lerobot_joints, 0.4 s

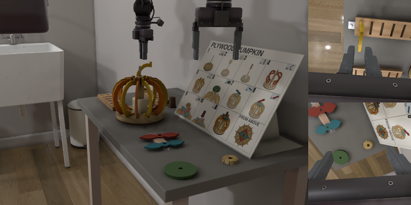R joints 127 47 -136 94 -71 24 -117, 515 -317 1022, 0 0 -100, 93 -38 -1, 95. L joints 104 37 -126 69 -68 20 -57, 587 313 932, 0 0 -100, 0 -100 0, 17. Torso joints 757. Base. Camera -16 -1044 1146, 42 87 -28, 90 -44 0
{"right_j1.pos": 127.2, "right_j2.pos": 46.5, "right_j3.pos": -135.7, "right_j4.pos": 94.0, "right_j5.pos": -71.3, "right_j6.pos": 23.5, "right_j7.pos": -116.6, "right_grip.pos": 86, "left_j1.pos": 104.0, "left_j2.pos": 36.5, "left_j3.pos": -125.7, "left_j4.pos": 69.3, "left_j5.pos": -67.9, "left_j6.pos": 19.9, "left_j7.pos": -56.9, "left_grip.pos": 16, "t1.pos": 757.4, "forward.pos": 0.0, "left.pos": 0.0, "turn_left.pos": 0.0}

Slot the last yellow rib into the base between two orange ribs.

{"right_j1.pos": 127.2, "right_j2.pos": 46.5, "right_j3.pos": -135.7, "right_j4.pos": 94.0, "right_j5.pos": -71.3, "right_j6.pos": 23.6, "right_j7.pos": -116.6, "right_grip.pos": 86, "left_j1.pos": 103.5, "left_j2.pos": 36.7, "left_j3.pos": -125.6, "left_j4.pos": 69.6, "left_j5.pos": -67.0, "left_j6.pos": 19.2, "left_j7.pos": -57.0, "left_grip.pos": 16, "t1.pos": 757.0, "forward.pos": 0.0, "left.pos": -0.1, "turn_left.pos": 0.0}
